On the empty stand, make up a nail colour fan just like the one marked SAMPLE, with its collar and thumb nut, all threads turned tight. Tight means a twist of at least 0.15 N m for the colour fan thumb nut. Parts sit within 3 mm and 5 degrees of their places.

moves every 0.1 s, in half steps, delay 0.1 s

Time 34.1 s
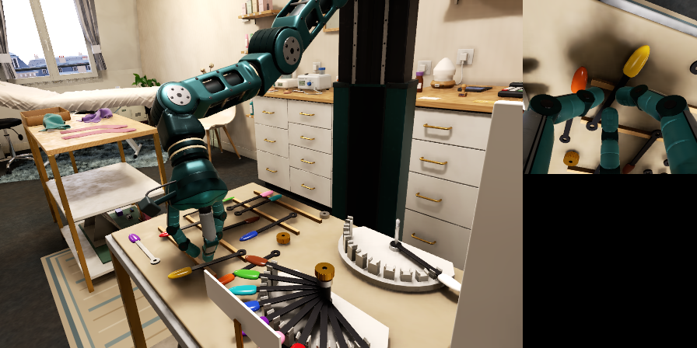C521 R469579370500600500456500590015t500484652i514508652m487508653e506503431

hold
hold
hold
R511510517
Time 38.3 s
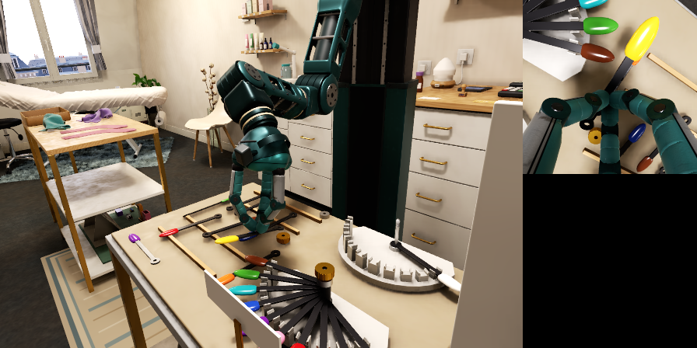C521 R496568372486596474430509570000t500491653i507504652m494504653e529528449

R609478481497456508500
R609482481503456506500
R611484480506456503500
R611486480507456502500
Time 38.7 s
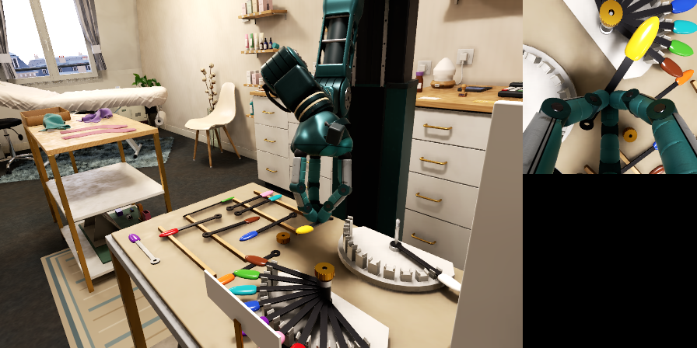C521 R520563368489594468410504543000t500491653i507504652m494504653e538531450

R611490480517454500500
R611494480530454499500
R602502477538458497500
R590510478540464498500
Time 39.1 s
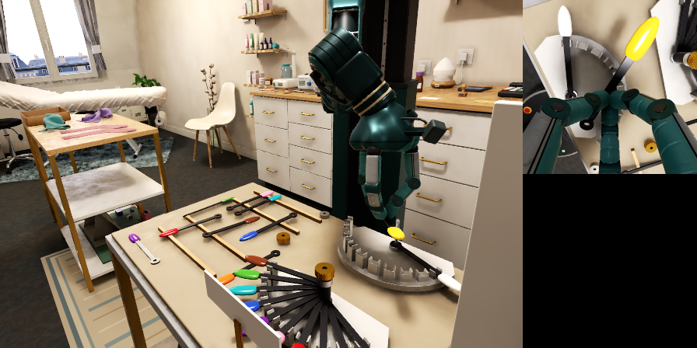C521 R547562363499599486400500507000t500491653i507504652m494504653e544524434

R567518486530474499500
R541524494514482500500
R518518499
hold
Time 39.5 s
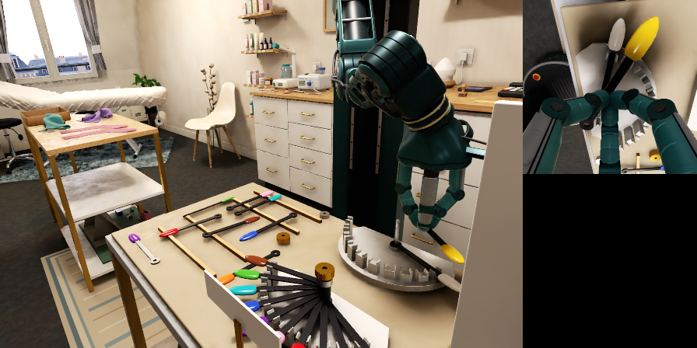C521 R558566362499600500400499492000t500491653i507504652m494504653e548518425

R499500501500500497500
hold
R499500499500500500500
hold
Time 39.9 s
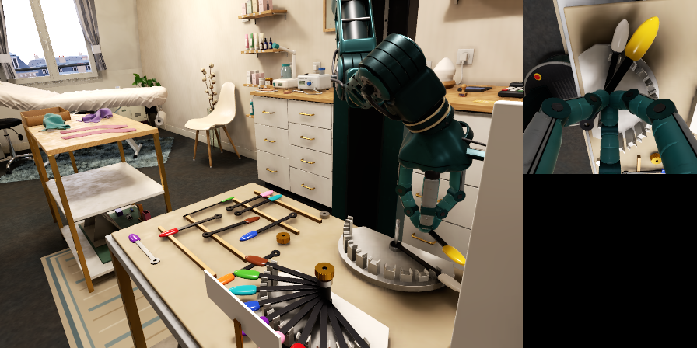C521 R558567362500600500400501492000t500491653i507504652m494504653e548517425

R490498504
R477498508497500500500
R473502506
R479506504497498500500
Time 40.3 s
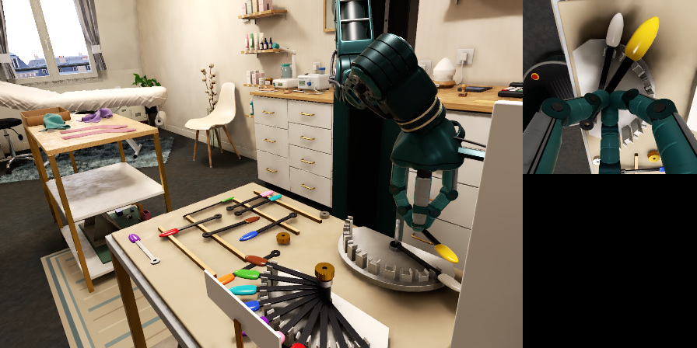C521 R554566363500600499400500492000t500491653i507504652m494504653e546518426

R489508503
R497508503
R500506500
hold
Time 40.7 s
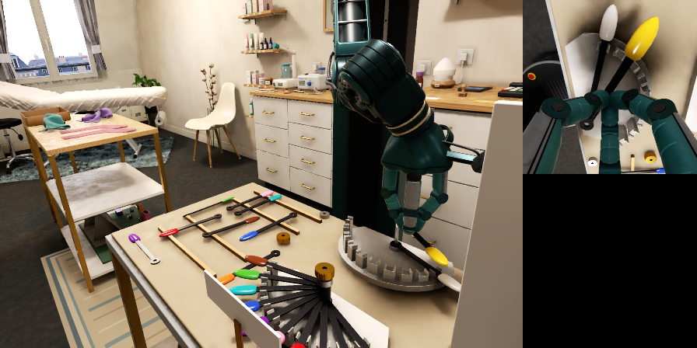C521 R552568363500600498400500491000t500491653i507504652m494504653e545519427

hold
R500500500
R501502501501502501500
R501504501
R500506500500500500500
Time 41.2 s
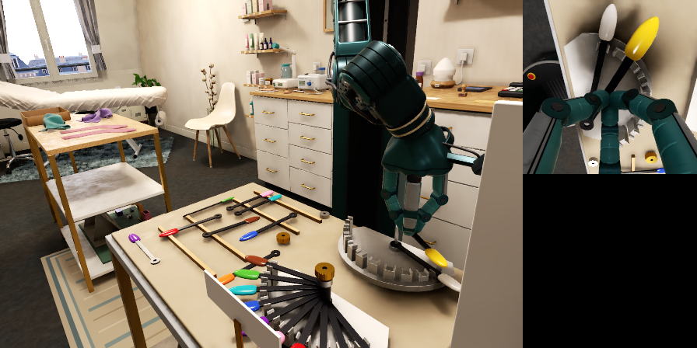C521 R552568363499600499400499492000t500491653i507504652m494504653e546519427

R500506500
R500504500
R500502500
hold
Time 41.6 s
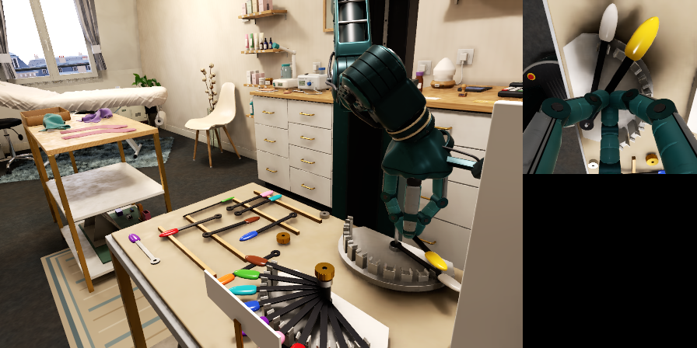C521 R552570363500600499400500492000t500491653i507504652m494504653e546519427

hold
R500518500
R500538500
R499546501
R499542501
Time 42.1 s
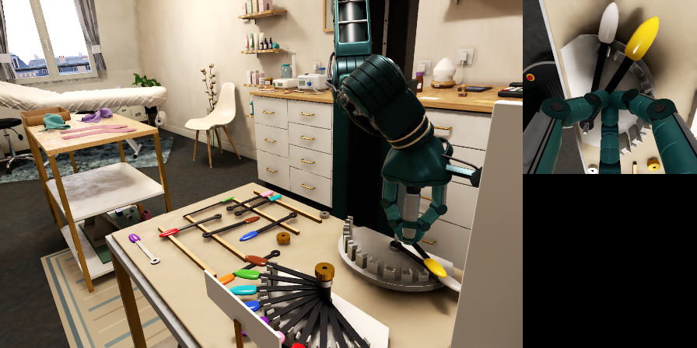C521 R552575363500600499400500492000t500491653i507504652m494504653e546519427

R500528500
R500514500
hold
hold
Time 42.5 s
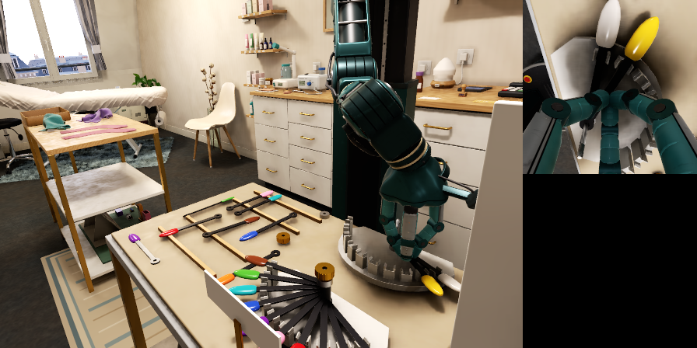C521 R552580363500600499400500492000t500491653i507504652m494504653e546519427

hold
Rt500509495i491495494
Rt500505497i495497497m506497496
R500498500t500497499i503502499m497502498
Rt500494500i507504501m493504500
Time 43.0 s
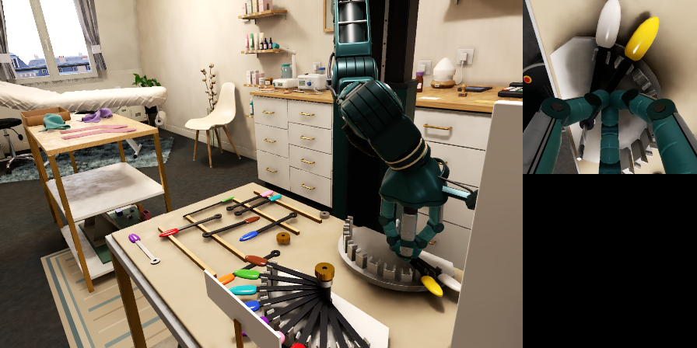C521 R552580363500600499400500492000t500491653i507504652m494504653e546519428

Rt500493500m493504500
Ri505503501
Rt500498500
hold
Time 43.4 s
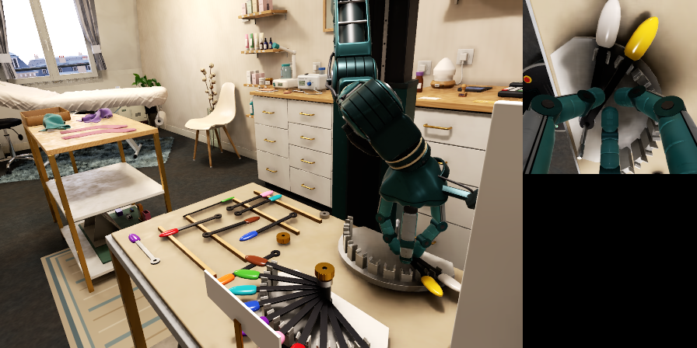C521 R552580363500600499400500492015t500484652i513508652m487508652e546519428

hold
R500498500
R497488500
R490468501497504500500
R472456502489512500500
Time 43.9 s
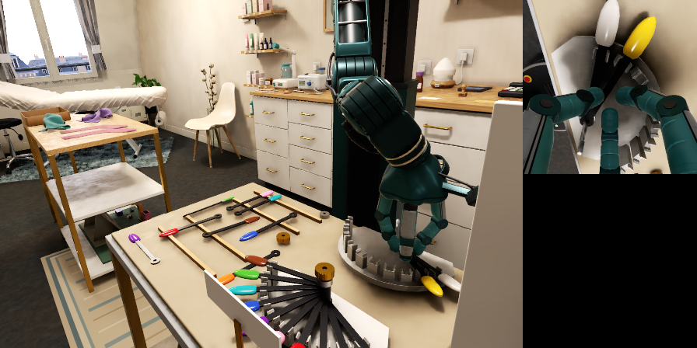C521 R551577363500600498400499493015t500484652i514508652m486508652e545520428

R440456507472526499500
R415462512459538500500
R395476515460546502500
R379490513470552501500
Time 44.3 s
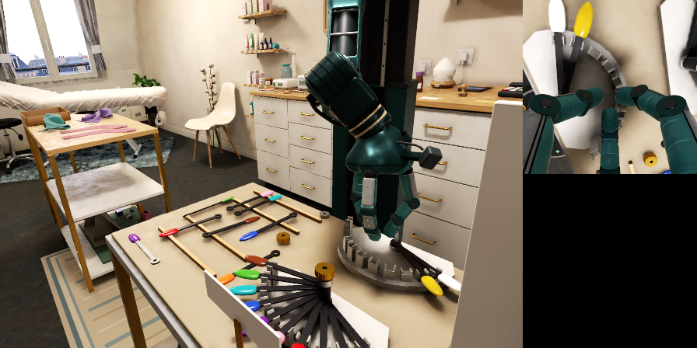C521 R538569364497597476401500514015t500484652i514508652m486508652e542527439

R375504508483554497500
R375514506494554494500
R374524504509552489500
R380528504523550484500
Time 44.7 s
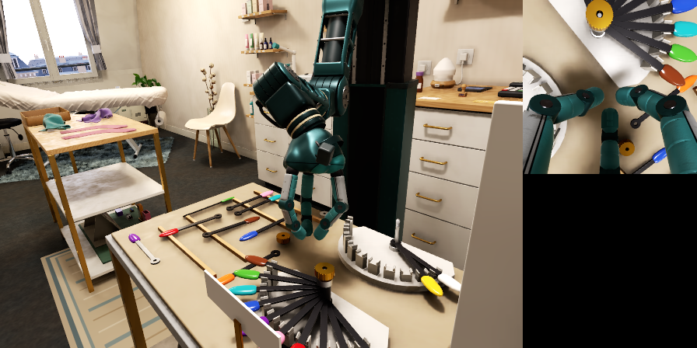C521 R510570366489595470415506552015t500484652i514508652m486508652e536530448

R400530502532542481500
R421530501534534481500
R443528502527526485500
R463528502516516493500
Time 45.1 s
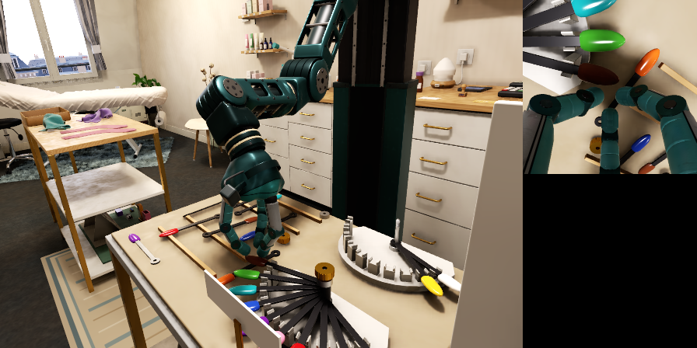C521 R489578368499600497436502577015t500484652i514508652m486508652e519515435

R482522501507508499500
R492512497t500497502
Rt500496502
Rt500496502
